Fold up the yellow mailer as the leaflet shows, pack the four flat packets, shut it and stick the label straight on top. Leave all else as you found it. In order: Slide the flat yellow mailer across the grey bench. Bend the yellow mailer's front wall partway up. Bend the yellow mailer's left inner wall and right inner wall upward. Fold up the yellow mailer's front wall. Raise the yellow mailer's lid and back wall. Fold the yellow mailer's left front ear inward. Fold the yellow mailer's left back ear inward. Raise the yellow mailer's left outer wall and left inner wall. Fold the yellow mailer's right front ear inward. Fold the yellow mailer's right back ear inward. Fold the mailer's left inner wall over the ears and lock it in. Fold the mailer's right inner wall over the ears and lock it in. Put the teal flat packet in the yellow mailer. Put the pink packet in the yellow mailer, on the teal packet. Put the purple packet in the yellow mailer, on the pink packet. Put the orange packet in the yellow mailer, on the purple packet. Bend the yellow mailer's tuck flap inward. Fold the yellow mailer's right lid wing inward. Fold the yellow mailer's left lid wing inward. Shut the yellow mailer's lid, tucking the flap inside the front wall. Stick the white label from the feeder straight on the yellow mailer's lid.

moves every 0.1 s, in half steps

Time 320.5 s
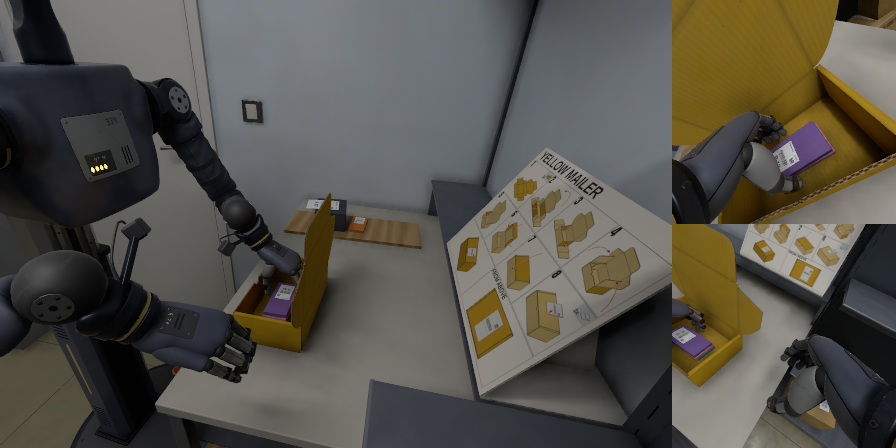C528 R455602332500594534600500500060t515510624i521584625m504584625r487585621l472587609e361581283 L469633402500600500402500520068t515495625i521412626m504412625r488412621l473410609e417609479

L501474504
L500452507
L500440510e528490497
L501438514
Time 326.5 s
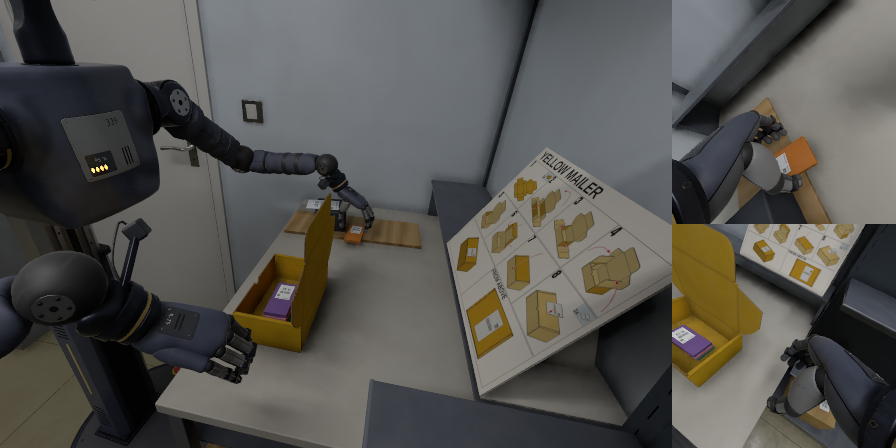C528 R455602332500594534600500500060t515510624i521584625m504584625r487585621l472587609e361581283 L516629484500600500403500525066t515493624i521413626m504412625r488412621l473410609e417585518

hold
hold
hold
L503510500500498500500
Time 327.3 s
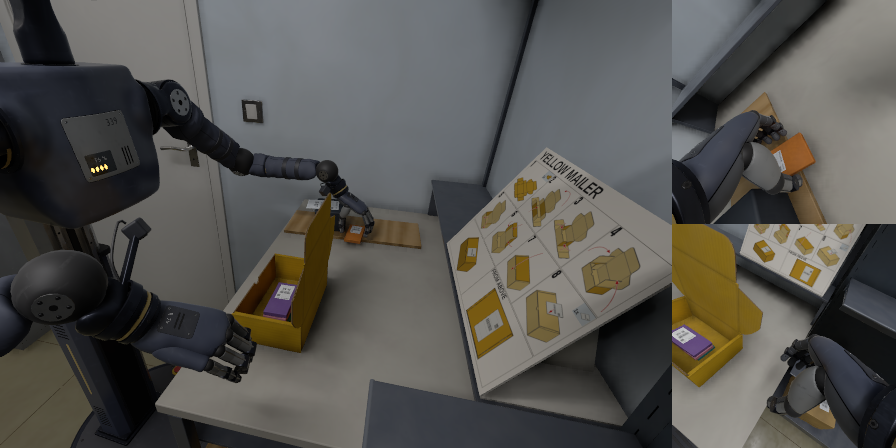C528 R455601332500594534600500500060t515510624i521584625m504584625r487585621l472587609e361581283 L517635485500600500403500523066t515493624i521413626m504412625r488412621l473410609e417587517

L500524500
hold
L500504500
hold
Lt500495500i500503500m500505500r500505500l500505500
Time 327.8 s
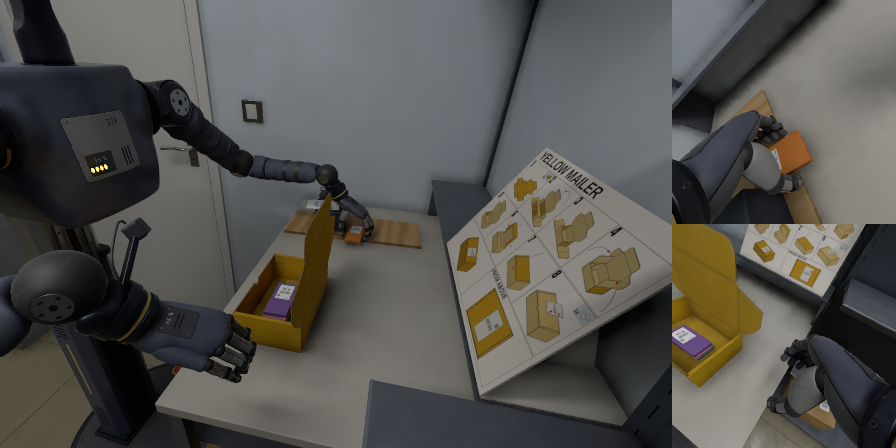C528 R455601332500594534600500500060t515510624i521584625m504584625r487585621l472587609e361581283 L516637485500600500403500523066t515493624i521413626m504412625r488412621l473410609e417588516

hold
Lt500495500i500503500m500505500r500505500l499504500
Lt500496500i500504500m500505500r500505500l499505500
Lt500496500i500504500m500505500r500505500l500506500
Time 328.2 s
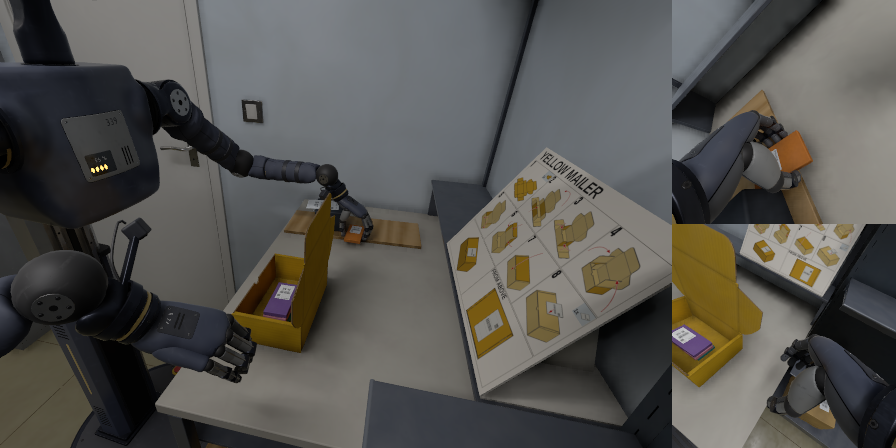C528 R455601332500594534600500500060t515510624i521584625m504584625r487585621l472587609e361581283 L517637485500600500403500523055t515488624i521417626m504419626r488419622l472418609e417588516

Lt500501500i500504500m500505500r500505500l500505500
Li500505500m500499500r500499500l500505500
Li500505500r500499500l500505500
Li500505500l500505500
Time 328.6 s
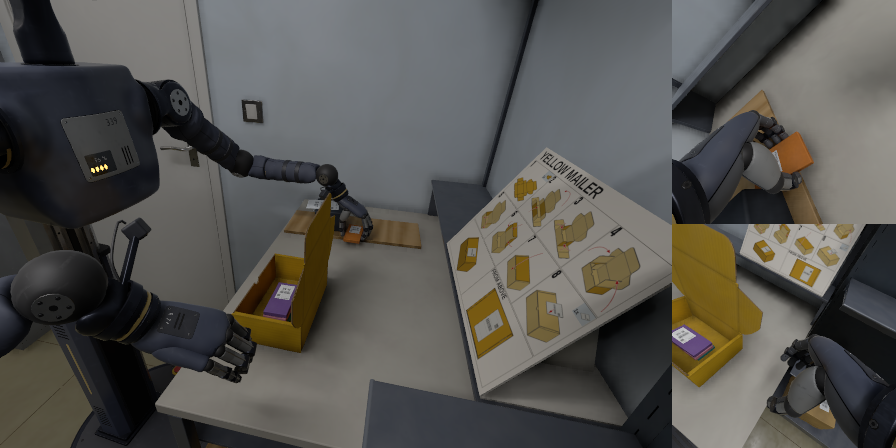C528 R455601332500594534600500500060t515510624i521584625m504584625r487585621l472587609e361581283 L517637485500600500403500523055t515490624i521421626m504419626r487420622l473424609e417588516

Lt500492499i500503499m500504499r500501500l500501500
Lt501483499i500506499m500506499r500502500
Lt501477497i500509498m500507499r500503500
Li500511498
Lt501479497i500513498m500508499r500503500l500501500
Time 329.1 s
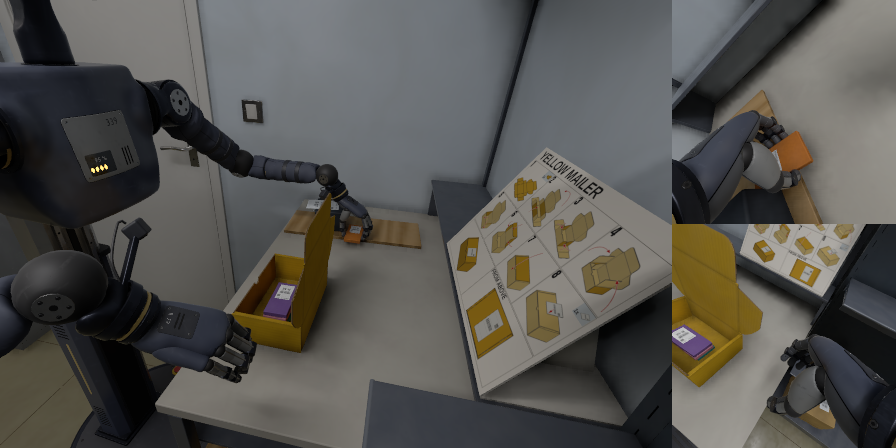C528 R455601332500594534600500500060t515510624i521584625m504584625r487585621l472587609e361581283 L517637485500600500403500523051t516487624i521421625m504421625r487421622l473425609e417588516

hold
hold
L500488500
L498476497
L495466484
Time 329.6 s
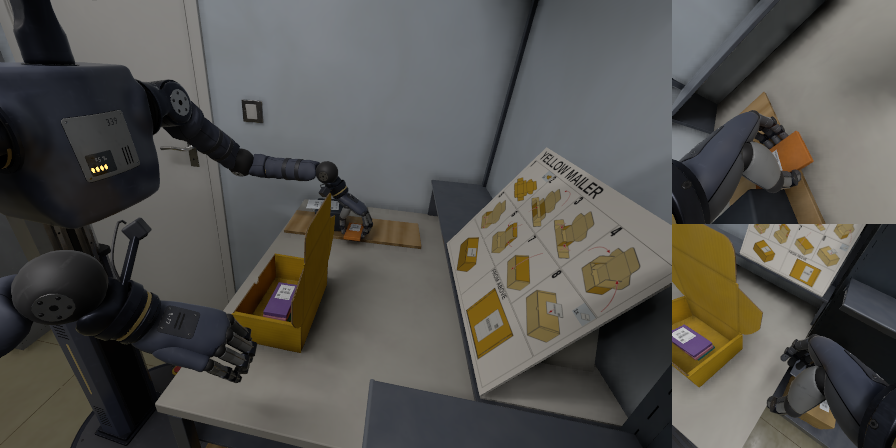C528 R455602332500594534600500500060t515510624i521584625m504584625r487585621l472587609e361581283 L516635485500600500403500523050t516487624i521422625m504422626r487421622l473426609e417588516

L492464466
L489458438
L482456419
L464452424
